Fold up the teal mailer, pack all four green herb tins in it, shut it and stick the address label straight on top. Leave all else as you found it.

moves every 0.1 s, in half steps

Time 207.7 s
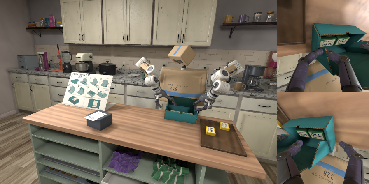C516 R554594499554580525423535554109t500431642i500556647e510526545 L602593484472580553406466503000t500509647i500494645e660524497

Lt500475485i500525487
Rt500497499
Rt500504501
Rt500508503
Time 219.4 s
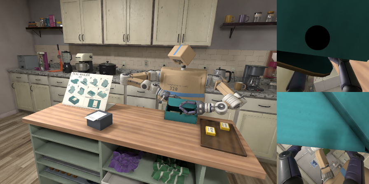C516 R580594510580535451510573568103t500439646i500558646e473561569 L574589480413517546509598481000t500507643i500492645e673579491

L491472462496500502500t500525503i500474501
Rt500502500 L489470464485500505500t500521502i500475502
Rt500503501 L491468468478500507500i500487501
L497464482467506511500i500496500
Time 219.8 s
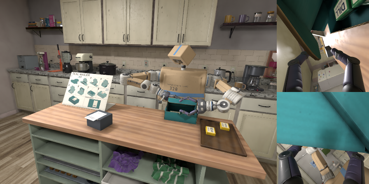C516 R580594510580535451510573568102t500440646i500558646e473561569 L572583472413519545505595468049t500532646i500467646e666567489

L504462498460514515500t500502500
L508462512459518517500
Rt500503500 L510464519457520518500
L510468522457520518500
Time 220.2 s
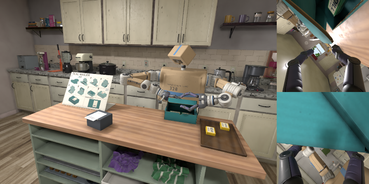C516 R580594510580535451510573568101t500441646i500558646e473561569 L573576474416523550486579440050t500533646i500467646e666558488

L510470525456520517500
Rt500503500 L512478529456516514500
L511486533456510514500
L512494537453506514500
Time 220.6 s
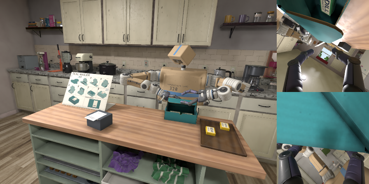C516 R580594510580535451510573568101t500441646i500558646e473561569 L575572480419531549472552419050t500533646i500467646e672555488

Rt500503501 L514500539451502513500
L512502540451500513500
L511502539454500513500
L507500525471500509500
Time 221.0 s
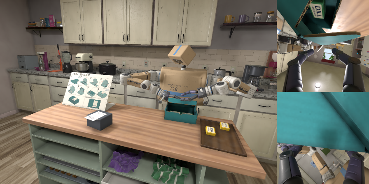C516 R580594510580535450510573568100t500442646i500558646e473561569 L578573487415539537468519407050t500533646i500467646e684559490

hold
hold
hold
hold
Rt500502500
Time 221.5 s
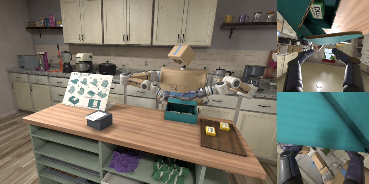C516 R580594510580535450510573568100t500442646i500558646e473561569 L578573487415539536468517407050t500533646i500467646e685560490

L500498500
hold
hold
hold
R500498500500498500500 L502510507493506502500
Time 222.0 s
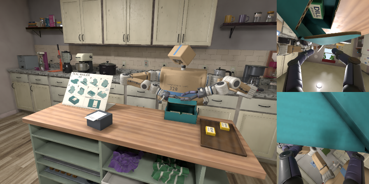C516 R580594510580535451510573568100t500442646i500558646e473561569 L577574487415539536468518407050t500533646i500467646e685559490

R497498497 L504522511487508502500
R497500497504498498500 L502526504501506499500
R499500499507500498500t500501500 L498526496518502495500
R500502500510500498500 L497520495528500493500
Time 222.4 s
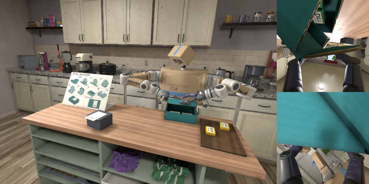C516 R579594510580535452510571569100t500442646i500558646e473561569 L577579487417538541464520409050t500533646i500467646e683561490

R500500500510500498500 L500514497531500490500
L501510501535500488500
R501498501 L502508504536500489500
L502508507535500488500
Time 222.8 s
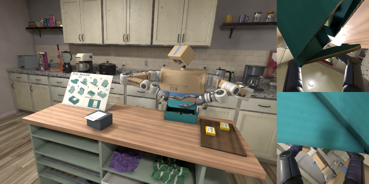C516 R579594509581537454511568572100t500442646i500558646e473560568 L577582487420533550467545417050t500533646i500467646e679563489

L502508510535500488500
Rt500501500 L504506514535500488500
R501498501t500499500 L507506517532500491500
R499500499507500498500t500499500 L505512518528500493500
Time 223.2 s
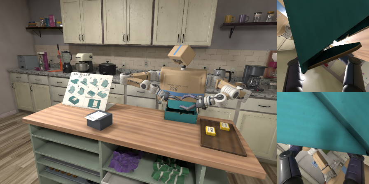C516 R579594509581537454511568572099t500443646i500558646e474560568 L578583489422526557472567431051t500534646i500467646e676566489

R498502496512500495500 L505518518519500493500
R498504493518500495500 L502522510
R498506493521502494500t500498500 L500524500500502500500
R498508493524502494500 L498526493493502502500
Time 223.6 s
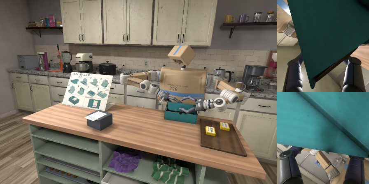C516 R579596508582539458513559580099t500443646i500558646e474560567 L578588490423523560473573437052t500535646i500467646e675569489

R498508493522500493500 L497522492489500504500t500497500
R498504496514500496500t500497500 L498512496
hold
Lt500497500
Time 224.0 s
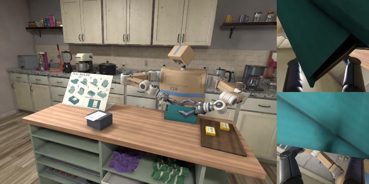C516 R578597508584540462515550586100t500442646i500558646e475560567 L578592488423525558473570434052t500535646i500467646e674569489

hold
Lt500496500
hold
R501500499t500497499 L500496503
R500502497507500498500 L497488492
R498504496511500496500 L493480481
R498506496513500498500 L493474478t500497499
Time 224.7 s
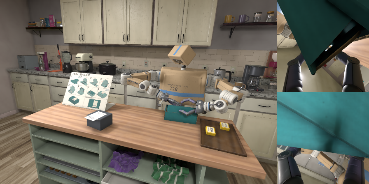C516 R578597507584540464515546588104t500438645i500558646e475560566 L577589485423525558472570434048t500531646i500467646e671566489

R500508497513502498500t500501500 L493470481t500501500
R501506499514502499500t500502500 L495466485t500502500
R500506500516502500500t500502500 L496464489
R500506500517502502500t500503501 L500464494
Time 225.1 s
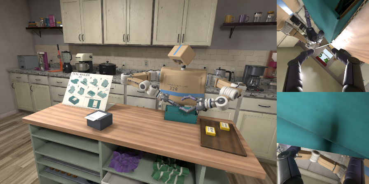C516 R578599506584543467517537591103t500439645i500558646e476559565 L576583481423525558472570434050t500533646i500467646e667559488

R500506497519504503500t500504501 L499462499t500501500
R501506499520504504500 L500460500
R500508500521502503500t500503501 L502462504
R500510500523502501500t500503501 L502462507
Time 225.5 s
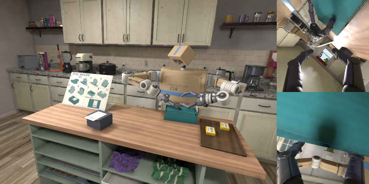C516 R578601506583549473518524596101t500440646i500558646e478557562 L575575481423525558472570434050t500533646i500467646e666555488

R500508500521502500500 L506462505
R500504500514500499500 L524464500
R500496500t500503500 L543466493
R500472503e501478496 L553466488
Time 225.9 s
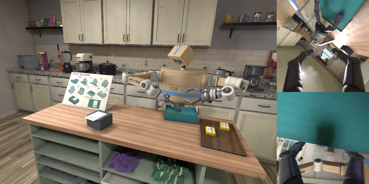C516 R578601505583551476518516597099t500442646i500558646e479557560 L582567479423525558472569434050t500533646i500467646e669550489

R496444504e496460504 L556466488
R471434512t500499500e485464526 L555466489
R446440519t500498500e470470546 L553464491
R425448525e466478560 L550466491
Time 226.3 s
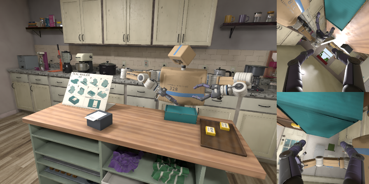C516 R569588508583551476518515597099t500442646i500558646e475549567 L593560476422525558472569434050t500533646i500467646e676544490

R420454528 L549468490
R415456527 L553466488
R422460525 L550468488
R453474517 L531480495
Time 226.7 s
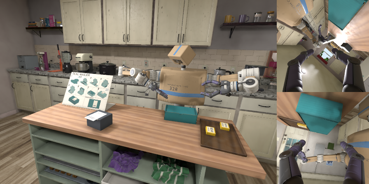C516 R552580513583551476519516597100t500442646i500558646e468546581 L604554472422525558472569433050t500533646i500467646e680537492

hold
hold
hold
hold
hold
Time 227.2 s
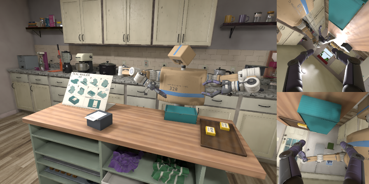C516 R552579513583551477518515597100t500442646i500558646e468546583 L604554472423525558472569434050t500533646i500467646e680536492

L500498506
L500498506
hold
hold
R467474489486512504500t500512500i500487500 L493488517490500499500t500488500i500512500
